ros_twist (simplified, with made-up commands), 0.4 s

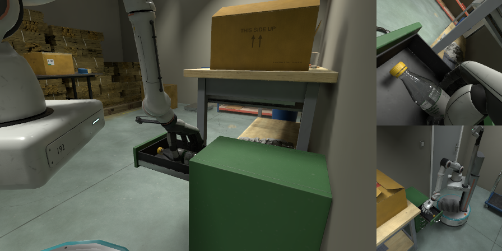R 414 425 540, 17 -11 -98, 58 81 1, 46, tips 22 32 176, 30 97 177, 6 100 177, -18 102 172, -39 97 155. Camera 358 -360 931, 9 95 -29, 100 -9 0

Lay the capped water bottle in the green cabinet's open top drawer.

twist: {linear: {x: 0.002, y: -0.001, z: -0.003}, angular: {x: 0.00, y: 0.00, z: 0.00}}
gripper: {position: 0.048}
thumb: {thumb_x: -0.001, thumb_y: -0.044, thumb_z: 0.009}
index: {index_x: 0.000, index_y: 0.028, index_z: 0.006}
middle: {middle_x: 0.000, middle_y: 0.015, middle_z: 0.003}
ring: {ring_x: 0.000, ring_y: 0.008, ring_z: 0.001}
little: {little_x: 0.000, little_y: 0.006, little_z: 0.000}
